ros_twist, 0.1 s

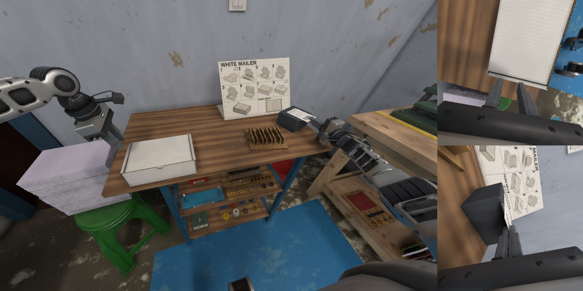R 584 -602 915, 100 7 0, 0 0 100, 0. L 560 202 973, 14 -17 -98, -99 1 -14, 28. Base. Head -15 42. Camera 121 -21 1288, 72 -19 -67, -26 -97 0

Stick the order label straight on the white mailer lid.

right_twist: {linear: {x: -0.012, y: -0.007, z: 0.114}, angular: {x: 0.00, y: 0.00, z: 0.00}}
right_gripper: {position: 0.000}
left_twist: {linear: {x: 0.000, y: 0.000, z: 0.000}, angular: {x: 0.00, y: 0.00, z: 0.00}}
left_gripper: {position: 0.028}
cmd_vel: {linear: {x: 0.000, y: 0.000}, angular: {z: 0.00}}
head: {pan: 0.00, tilt: 0.00}
